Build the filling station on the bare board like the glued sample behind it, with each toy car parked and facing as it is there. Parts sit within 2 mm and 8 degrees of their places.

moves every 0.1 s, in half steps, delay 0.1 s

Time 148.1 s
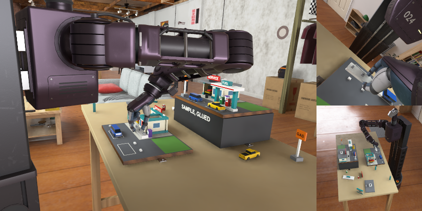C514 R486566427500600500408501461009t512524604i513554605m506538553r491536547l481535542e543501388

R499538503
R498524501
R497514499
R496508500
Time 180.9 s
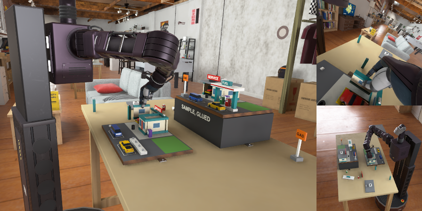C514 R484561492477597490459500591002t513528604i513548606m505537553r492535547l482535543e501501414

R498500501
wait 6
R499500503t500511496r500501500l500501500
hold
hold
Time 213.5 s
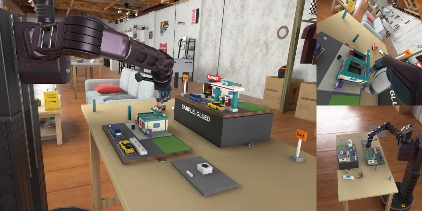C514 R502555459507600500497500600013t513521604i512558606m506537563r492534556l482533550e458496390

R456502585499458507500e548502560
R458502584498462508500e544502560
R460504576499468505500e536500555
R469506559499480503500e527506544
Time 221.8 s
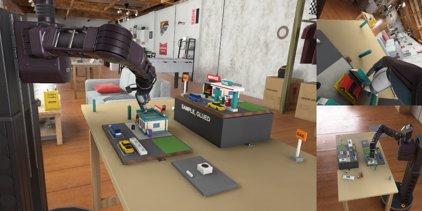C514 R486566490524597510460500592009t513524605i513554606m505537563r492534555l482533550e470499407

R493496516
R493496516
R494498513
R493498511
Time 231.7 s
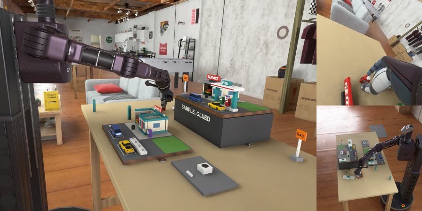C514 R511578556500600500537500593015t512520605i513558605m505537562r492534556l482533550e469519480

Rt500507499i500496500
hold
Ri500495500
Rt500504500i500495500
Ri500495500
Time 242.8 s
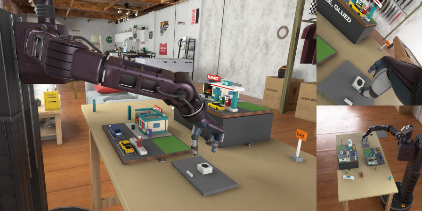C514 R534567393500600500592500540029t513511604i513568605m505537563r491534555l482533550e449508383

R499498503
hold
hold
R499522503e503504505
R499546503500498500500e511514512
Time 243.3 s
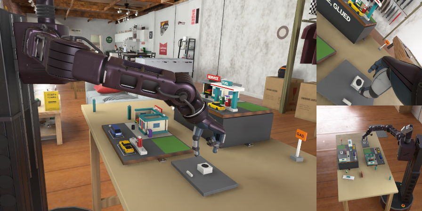C514 R535567393500600500592500540029t513511604i513568605m505537563r491534555l482533550e449508383

R499554503
R499546503
R498532504
R498522504
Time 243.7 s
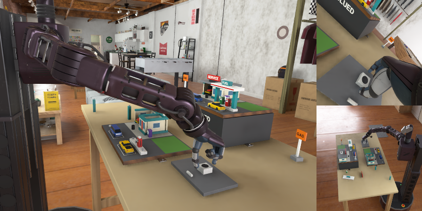C514 R535576393500600500591500541029t513511604i513568605m505537563r491534555l482533550e451511385

R498510501
R498504501
hold
hold
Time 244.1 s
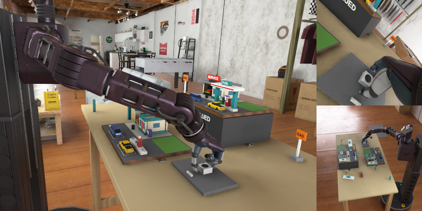C514 R535579393500600500591500541029t513511604i513568605m505537563r491534555l482533550e452513386

hold
hold
R497498502
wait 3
Rt500506500i500495500
hold
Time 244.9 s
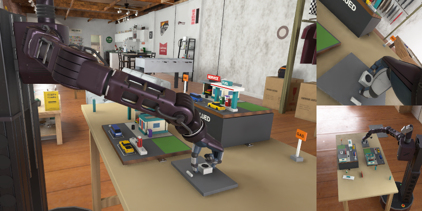C514 R535579393500600500591500541029t513511604i513568605m505537563r491534555l482533550e452513386

Ri500495500
Rt500504500i500495500
Rt500504500i500495500
Ri500495500
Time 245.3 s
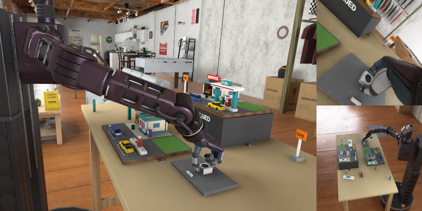C514 R535579393500600500591500541019t513517604i513561605m505537563r491534555l482533550e452513386

Rt500504500i500495500
Rt500501500i499500500
Rt500506499i501493498m500500499
Rt501512497i502486496m500500497r500500498l500500498
R498494501t501518495i502481494
R497480502i502483495m500500497r500500498
R498462504t501518495i502482495m500500497r500500498l501500498
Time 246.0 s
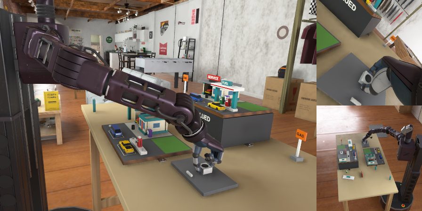C514 R535579393500600500591500541014t513520604i513558605m505537560r491534554l482533548e452513386

R495442507r500500498
R493426516m500500497r500500498l501501498
R482416533
R472414555m500500497r500500498l500500498
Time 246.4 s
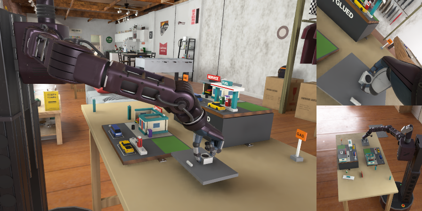C514 R534570394500600500591500541014t513520604i512557605m505537557r492534552l483533546e450509383

R460426580
R452442597
R446462611m500501498r500501498l500501499
R444478615e492486493
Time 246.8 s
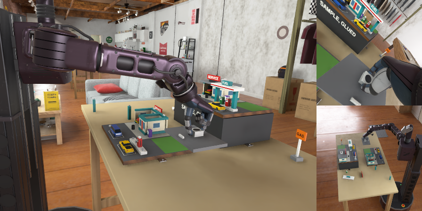C514 R528556407500600500591500541014t513520604i512557605m505537554r492534550l482533544e444502379

R443490618e503490501
R445496617e514494508
R443498618r500501499l500501499e523498517
R443498618
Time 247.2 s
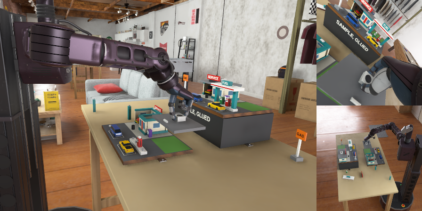C514 R518553429500600499591500541015t513520604i512557605m505538553r492535548l482535544e444501379

R445498617
R445500617
R443500618
R444500612
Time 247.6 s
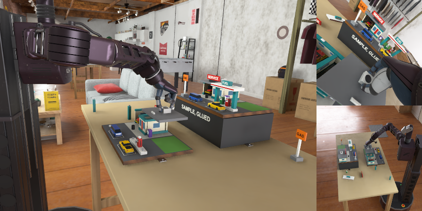C514 R507553451500600500591500541015t513520604i512557605m505538553r492536547l482535543e452501384

R449502605e559504563
R455504590501500502500e552502558
R469506563e537504548
R481508539e521510529
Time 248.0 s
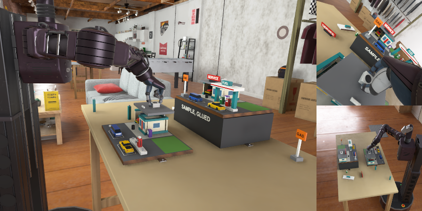C514 R498554471500600500591500541015t513520604i512557605m505538552r492536547l482535543e463502396

R490508519e510508513
R493506511e506504510
R495502507e503500505
hold
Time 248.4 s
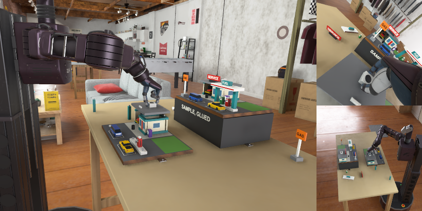C514 R495555477499600500591500541015t513520604i512557605m505538552r492536547l482535543e466504400

R496500505
R498500504
hold
hold
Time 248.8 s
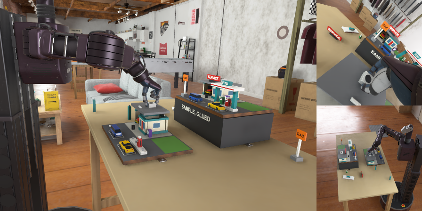C514 R495556477499600500591500541015t513520604i512557605m505538553r492536547l482535543e466504400

R497498502
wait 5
R498500501
Rt500518495r500501499
hold
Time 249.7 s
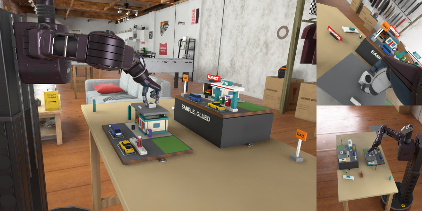C514 R495556477499600500591500541015t513520604i512557605m505538552r492536547l482535543e466504400

hold
hold
R499504503
R500508504
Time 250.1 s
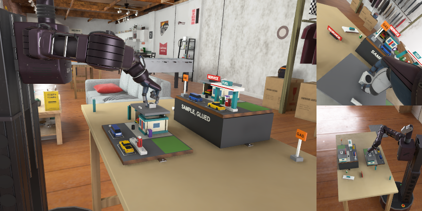C514 R495556477499600500591500541015t512520604i512557605m505538552r492537547l482535543e466504400

R500512504
R499510503
R498510501
R498510501
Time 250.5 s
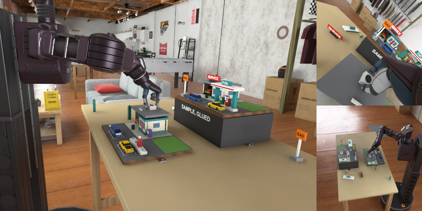C514 R495559478499600500591500541015t512520604i512557605m505538553r492537547l482535543e467505401

R498510501
R497508502
hold
R498498501
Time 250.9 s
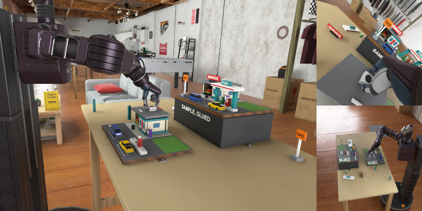C514 R495560478500600501591500541015t512520604i512557605m505538553r492537547l482535543e466506401

hold
hold
hold
hold
hold
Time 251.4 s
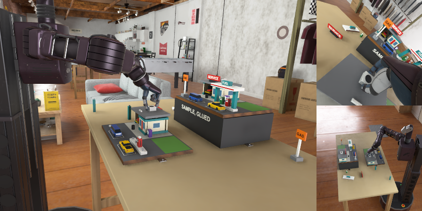C514 R495560478499600500591500541015t512520604i512557605m505538553r492537547l482535543e466506401

R498494501
R498488501
R498484501t503518495i503483495
R497486502
R498490504
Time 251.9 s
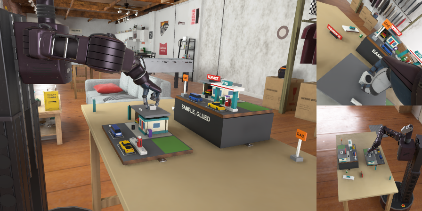C514 R495558477499600500591500541015t512520604i512557605m505538553r492537547l482535543e466505401

hold
R499496503
hold
hold
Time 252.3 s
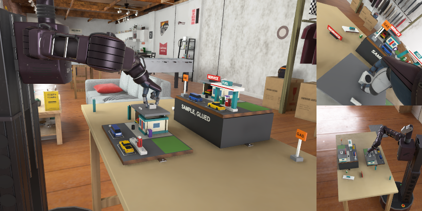C514 R495557478499600500591500541015t513520604i513557605m505538553r492537547l482535543e467505401

hold
R498502504498502501500
R498506504497504499500
R498510504
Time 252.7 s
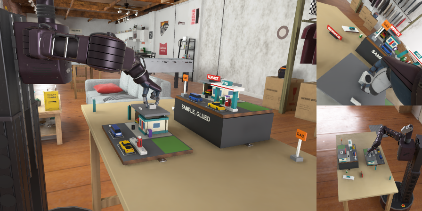C514 R495557478499600500592501540015t513520604i513557605m505538553r492537547l482535543e467505401

R498508501
R498508501
R498506501
R498508501
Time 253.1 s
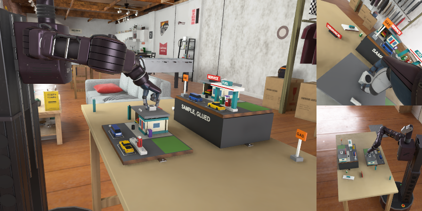C514 R495559478500600499592501539015t513520604i513557605m505538552r492537547l482535543e467506402

R498506501
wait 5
R499502503t501509498i501491498
Rt500499500i500499500
Rt500498500i500502500
Rt500496500i500504500
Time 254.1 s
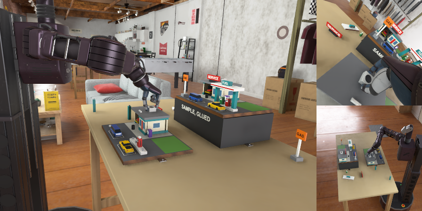C514 R495560478500600499592501539017t513518605i513558606m505538553r492537547l482535543e467507402

Rt500494500i500508500m500499502r500500501l500500501
Rt500494500i500509500m500499506r500497503l501497503
R498500501t500497500i500509500m500499507r500499504l500499503
Rm500499506r500498506l500498505
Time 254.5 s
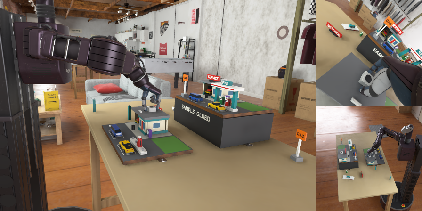C514 R495561478500600499592501539025t513513605i513565605m505536556r492535549l482534544e467507402

R498494501m500500504
R498482501r500499504l500500502
R499474503i500499500m500501502l501500501
R499472503i500497500l501500501
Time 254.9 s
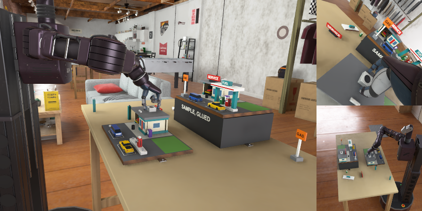C514 R495559478500600499592501539028t512512604i513569605m505536561r492534554l482533548e467506402

R497478502
Rl500500501
Ri500499500l500500501
hold
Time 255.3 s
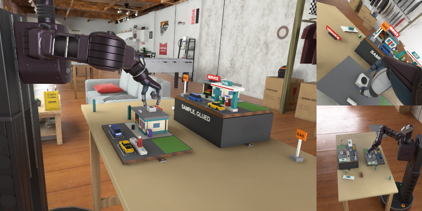C514 R495555478500600499592501539026t512512604i513566605m505537562r492534555l482533550e467504401

hold
R499476503t500505500i500495500e502470499
R499454503
R499452503i500495500e499448498
R498472501t500504500i500496500e498464497
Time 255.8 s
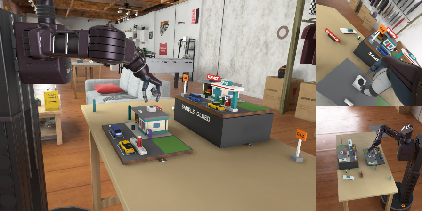C514 R495550478500600499592501539020t513516605i513562605m505537562r492534555l482533550e467500402

R498488501e498476497
Rt501509498i501491498m500500498r500500499l500500499
Rt500503499i500497499m500499500r500500501l501500500
Rt501508498i501491498m500500499r500500499l500500499
